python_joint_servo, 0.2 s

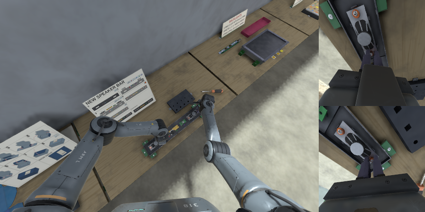R joints 23 2 14 51 14 -73 64, 523 -352 38, 0 0 -100, 100 0 0, 13. L joints 56 0 -117 73 -54 -25 -102, 312 -24 37, 0 0 -100, 100 9 0, 13. Torso joints 637. Base. Head -4 68. Camera 217 -4 945, 38 -3 -93, -7 -100 0
right.servo_j([0.398, 0.031, 0.242, 0.890, 0.236, -1.275, 1.111])
right.gripper.move(0.013)
left.servo_j([0.981, -0.001, -2.046, 1.267, -0.948, -0.432, -1.778])
left.gripper.move(0.013)
torso.move(0.637)
base.move(0.000, 0.000, 0.000)
head.move(-0.070, 1.185)

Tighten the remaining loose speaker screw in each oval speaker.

right.servo_j([0.397, 0.031, 0.241, 0.891, 0.235, -1.275, 1.110])
right.gripper.move(0.022)
left.servo_j([0.980, 0.000, -2.045, 1.269, -0.948, -0.434, -1.775])
left.gripper.move(0.023)
